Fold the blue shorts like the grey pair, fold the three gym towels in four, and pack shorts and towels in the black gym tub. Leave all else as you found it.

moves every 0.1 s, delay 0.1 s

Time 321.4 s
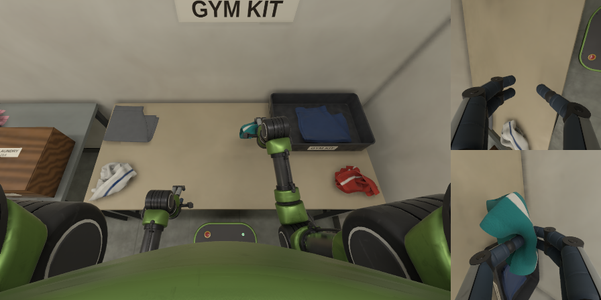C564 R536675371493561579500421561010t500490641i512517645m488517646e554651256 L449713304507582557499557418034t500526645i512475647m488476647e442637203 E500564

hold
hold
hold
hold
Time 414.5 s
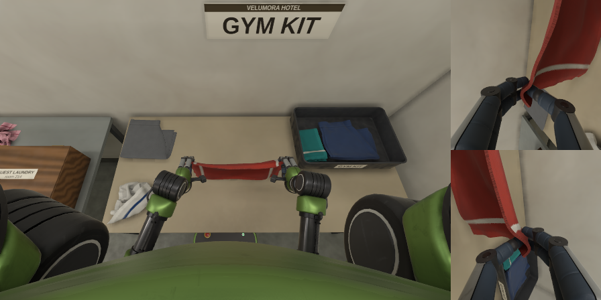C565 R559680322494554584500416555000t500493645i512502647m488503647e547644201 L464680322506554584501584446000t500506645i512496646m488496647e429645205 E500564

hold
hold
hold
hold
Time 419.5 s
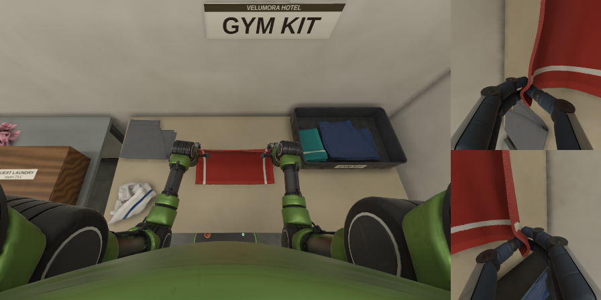C565 R559724358493570571500429570000t500493645i512502647m488503647e555655246 L463724358508570571500571429000t500506644i512496646m488496647e445655247 E500564

hold
hold
hold
hold
hold
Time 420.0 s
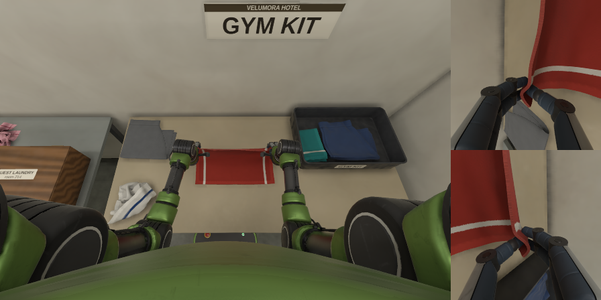C565 R559725360493570571500429570000t500493645i512502647m488503647e555655248 L463725359508571571500571429000t500506644i512496646m488496647e445655249 E500564

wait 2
R500502498 L500502498
R500505496 L500505496
R501510492499500500500 L500510492
R502513489 L501513490
R502516486 L501516486
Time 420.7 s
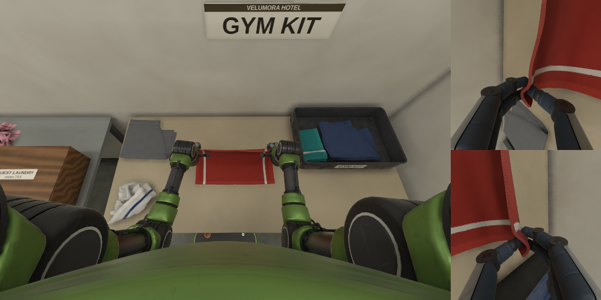C565 R560726359493570571500429570000t500493645i512502647m488503647e555655248 L463726359508570571500571429000t500506644i512496646m488496647e445655249 E500564

R502517483 L501517484500500501500
R502518481500500499500 L501518481
R502517479 L501517479
R502516478 L502517477
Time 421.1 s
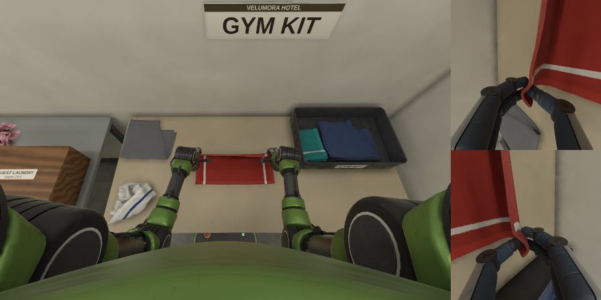C565 R560732354493571570500429571000t500493645i512502647m488503647e555655245 L464732354507571571499571429000t500506644i512496646m488496647e445655246 E500564

R501516476 L501516476
R501515476 L501515476
R501515476 L501515477
R502514476 L501514476
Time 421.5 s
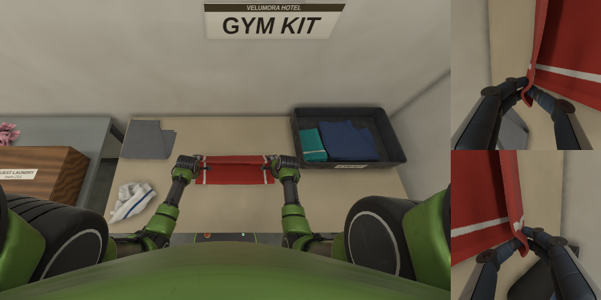C565 R561738346493571570500429571000t500493645i512502647m488503647e554655239 L464738346507571571499571429000t500506644i512496646m488496647e444655241 E500564

R501514476 L501514476
R501513476 L501513475
R501513475 L501513475
R501511475 L500512474
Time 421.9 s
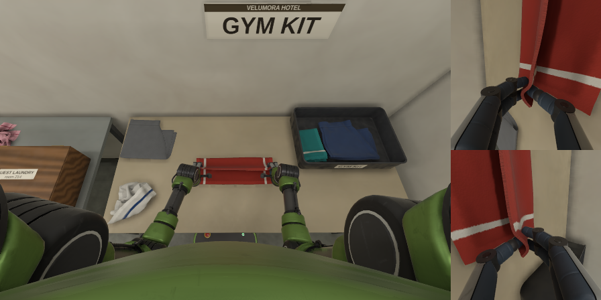C565 R561742340493571570500429571000t500493645i512502647m488503647e554655234 L465742340507571571499571429000t500506644i512496646m488496647e442655236 E500564

R501510475 L500511475
R501508477 L500509477
R500507479 L500507480
R500505483 L500505483
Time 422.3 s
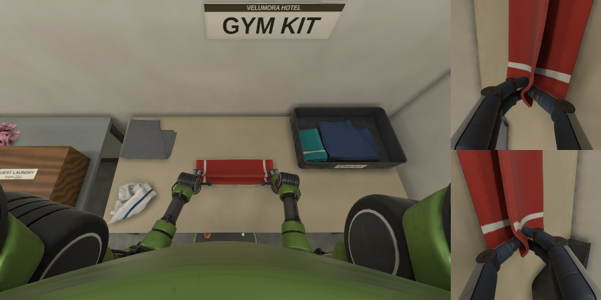C565 R562747330493571570500429571000t500493645i512502647m488503647e552654229 L465747331507571571499571429000t500506644i512496646m488496647e441654230 E500564

R500504488 L500503487
R501502493
hold
L500500499
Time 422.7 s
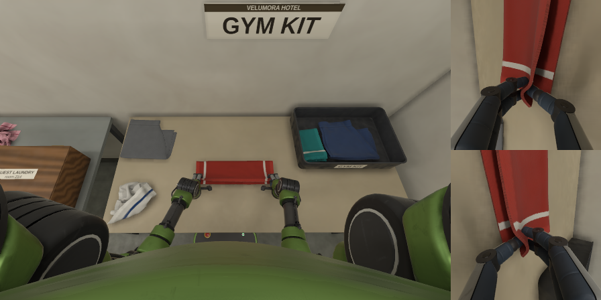C565 R562748326493571570500429571000t500493645i512502647m488503647e552653226 L465748326507571571499571429000t500506644i512496646m488496647e440654228 E500564

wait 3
Rt500527483i500478486m500478487 Lt500474483i500520488m500522486
Rt500512492i500493494m500493494 Lt500489493i500507495m500508494
Rt500493499i500511499m500511499 Lt500508500i500490500m500491499
Rt500486501i500517500m500517500 Lt500515502i500485501m500485500
Rt500484502i500519500m500518501 Lt500517502i500484501m500484500
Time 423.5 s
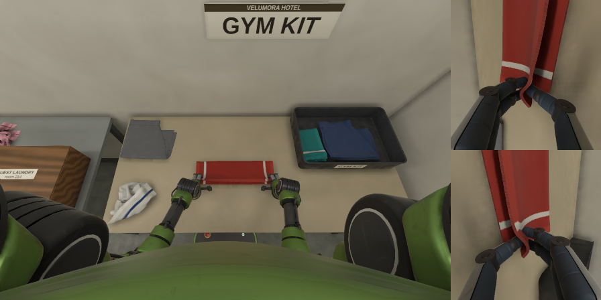C565 R562748326493571570500429571000t500493643i512504646m488505645e552653226 L465749326507571571499571429000t500507643i512493646m488494646e439654227 E500564

Ri500513501m500512501 Li500489500m500489500
Rt500496500i500505500m500504500 Lt500504500i500496500m500496500
hold
Rt500501500i500499500m500499500 Lt500499500i500501500
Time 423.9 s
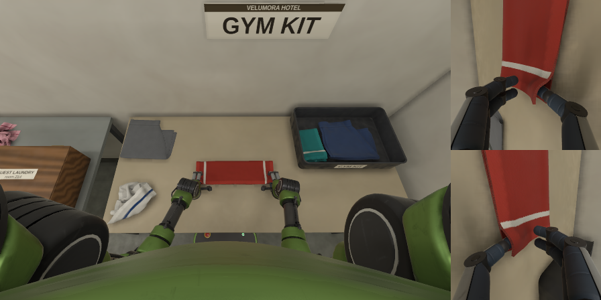C565 R562748326493571570500429571026t500478645i512521646m488521646e551653226 L465749326507571570499571429026t500523646i512479646m488479646e439654227 E500564

Lt500499500
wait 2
R499499494 L500500495
R499499488 L500499489
R499498481500500501500 L501498482500500499500
R500495476 L500494477
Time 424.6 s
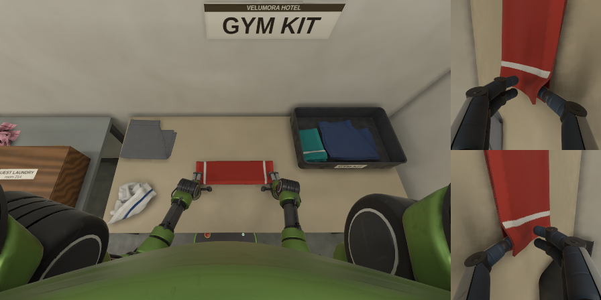C565 R562748325493571570500429571025t500479645i512520646m488520646e551653224 L465749325507571570499571429025t500521645i512480646m488480646e439653226 E500564

R502487472499500501500 L499488473498499499500
R503480470497500500500 L497480472497499500500
R504476477496499500500 L495474475497500500500
R503476485495497499500 L493472479497500500500
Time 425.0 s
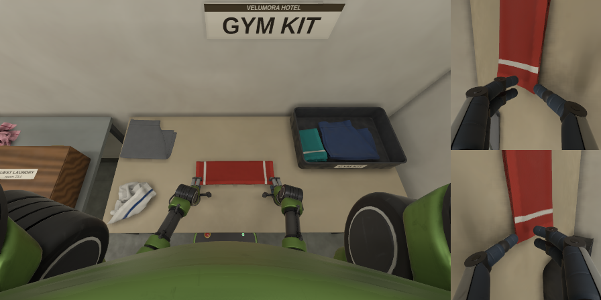C565 R562745316493572569500430572025t500479645i512520646m488520646e548651216 L465745316507572569500569428025t500521645i512480646m488480646e436651219 E500564

R501477494495495499500 L490471484497500500500
R499479498495493499500 L488471487497500500500
R498481500495493499500 L485471489498500500500
R497482500495492499500 L483471489498500500500
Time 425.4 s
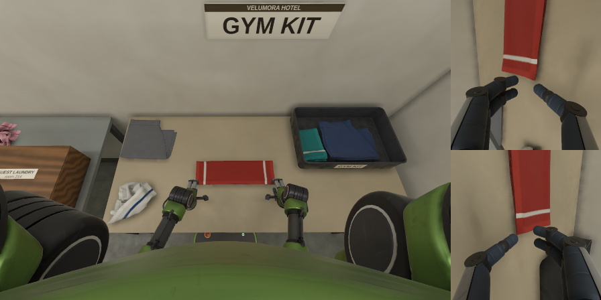C565 R563737312490576565496435576025t500479645i512520646m488520646e547650213 L462735310507574566500567425025t500521645i512480646m488480646e434648211 E500564

R496483500494492499500 L479471490498500500500
R495484500494492500500 L477471491498500500500
R493486500494493500500 L474471493497500500500
R492488500495493500500 L473471494
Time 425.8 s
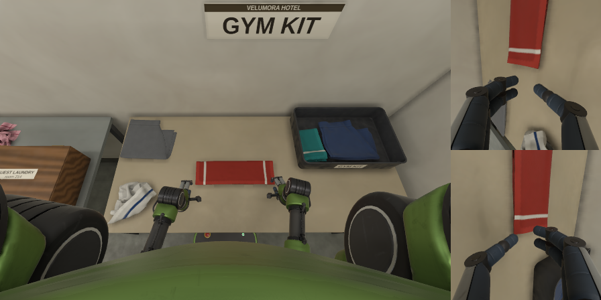C565 R561731312485580558488440579025t500479645i512520646m488520646e547650214 L455725306508576564500565424025t500521645i512480646m488480646e438645203 E500564

R491490501495493499500 L472472496498500500500
R491493501496493499500 L474475497498500501500
R492495501496495500500 L478480498
R493497500497496500500 L483486499
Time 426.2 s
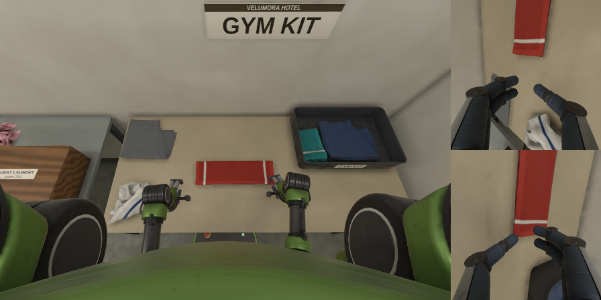C565 R558728312482583553482445581025t500479645i512520646m488520646e549651215 L447717305508578562500563422025t500521645i512480646m488480646e448644200 E500564

L489492500499499500500
hold
R499500500
hold
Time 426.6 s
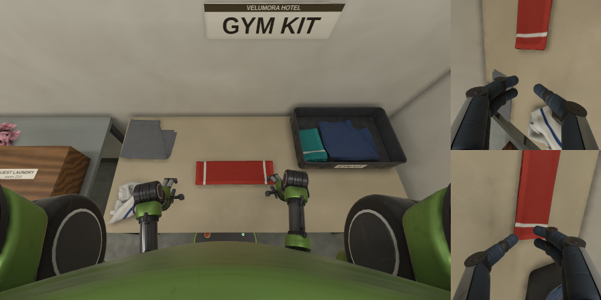C565 R556727312480585549478447582025t500479645i512520646m488520646e550651216 L441712305507579561500561421025t500521645i512480646m488480646e453644201 E500564

hold
B501504500
B503515500
B507530500
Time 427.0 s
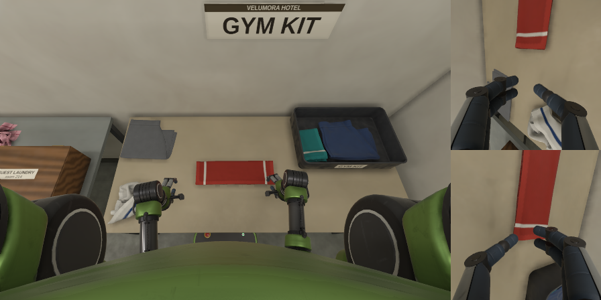C565 R556727312479585549478447582025t500479645i512520646m488520646e550651216 L440712305507579561500561421025t500521645i512480646m488480646e452644201 E500564

L496501500 B511543500
B513552499
B513554499
B512549500
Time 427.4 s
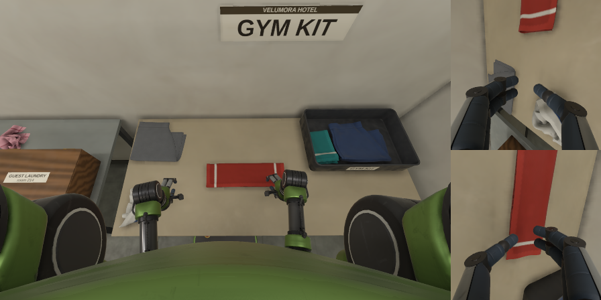C564 R545725315479585549478447582025t500479645i512520646m488520646e543649218 L430710307507579561501561421025t500521645i512480646m488480646e445643203 E500564

B509538500
B505523500
hold
hold
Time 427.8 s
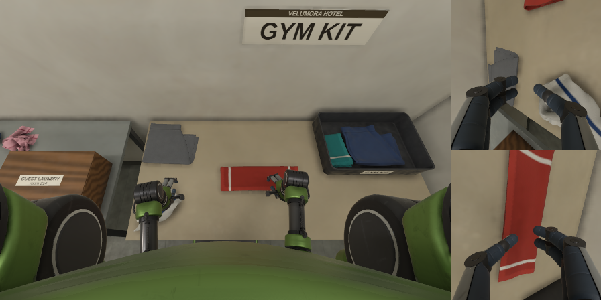C564 R557729315480585549478448582025t500479645i512520646m488520646e553653219 L442715308508579561501561421025t500521645i512480646m488480646e455646203 E500564

hold
hold
hold
hold
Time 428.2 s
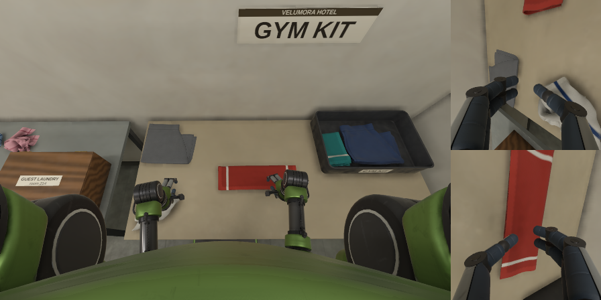C564 R555728315479585549479447582025t500479645i512520646m488520646e547652219 L440713308507579561500561421025t500521645i512480646m488480646e449645205 E500564

hold
hold
hold
hold
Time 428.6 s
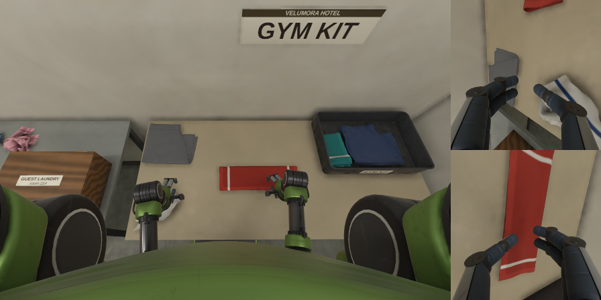C565 R557726314479585549478447582025t500479645i512520646m488520646e552650218 L442711306507579561501561421025t500521645i512480646m488480646e455643202 E500564

R498500501499498500500t500493500i500507500m500507500
R493500502499496499500t500492500i500508500m500508500
R487500504498493497500
R483500506497491496500
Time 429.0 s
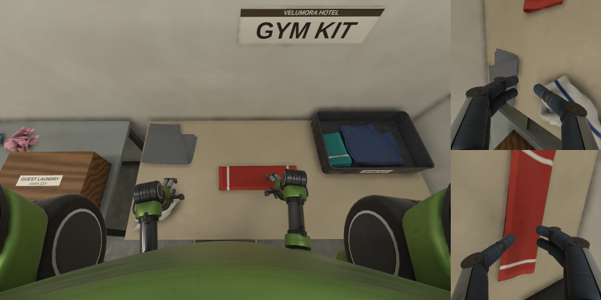C564 R555726314478585548475448582036t500473645i512526646m488526646e551650219 L441711306507579561501561421025t500521645i512480646m488480646e453643202 E500564

R478500508496488495500
R475500509495486495500
R472501509495484495500
R470502510494482494500
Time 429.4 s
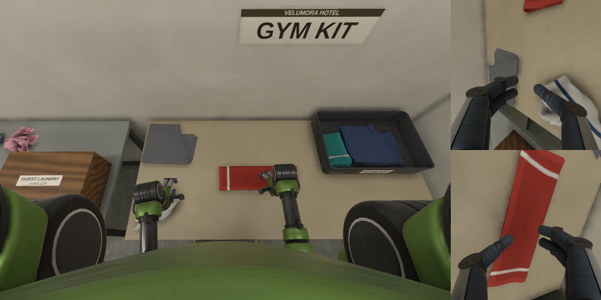C565 R548726317477589540461454580040t500471645i512528646m488528646e556651223 L441711306507579561501561421025t500521645i512480646m488480646e454643202 E500564

R469503510494481494500
R469503510494481494500
R469504510494482494500
R469504510494482494500
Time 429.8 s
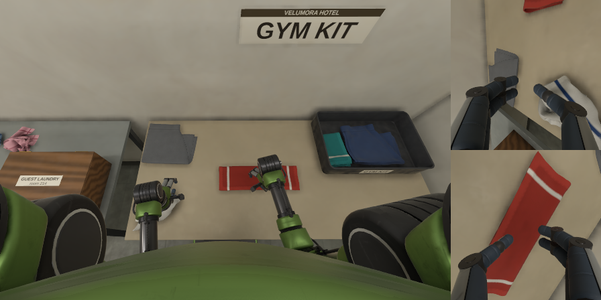C565 R537727320476593529441463572040t500471645i512528646m488528646e558653232 L441711306507579561501561421025t500521645i512480646m488480646e453643202 E500564

R470504509494482494500
R471504509494481493500
R471505509494481493500
R471505509495481493500
